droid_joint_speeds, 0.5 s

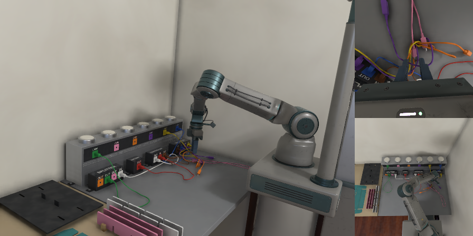R joints -34 69 -63 103 74 61 75, 566 -78 72, 1 0 -100, -70 71 0, 24. Torso joints 586. Camera -154 1229 573, 53 -82 -22, -83 -55 8

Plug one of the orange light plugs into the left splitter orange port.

[-0.01, 0.00, 0.00, -0.01, 0.00, 0.00, 0.07, 0.78, 0.000]
